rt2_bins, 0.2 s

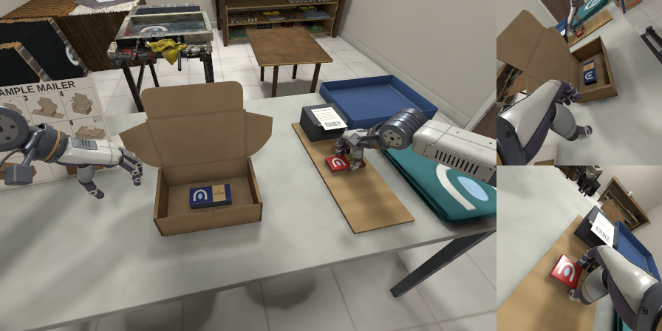R 581 -417 30, 0 0 -100, 100 5 0, 50, tips 16 15 124, 21 80 126, 4 80 125, -13 80 122, -28 77 109. L 522 195 133, 0 0 -100, -34 94 0, 62, tips 15 -8 124, 21 -85 125, 4 -86 125, -13 -86 121, -28 -88 109. Base. Head -12 46. Camera 129 -17 552, 68 -14 -72, -21 -98 0

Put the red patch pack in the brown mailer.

0 128 128 148 128 128 128 160 128 128 128 128 127 127 128 128 128 128 128 128 128 128 128 128 128 128 128 128 128 90 128 128 128 128 128 128 128 128 128 128 128 128 128 128 128 128 128 128 128 128
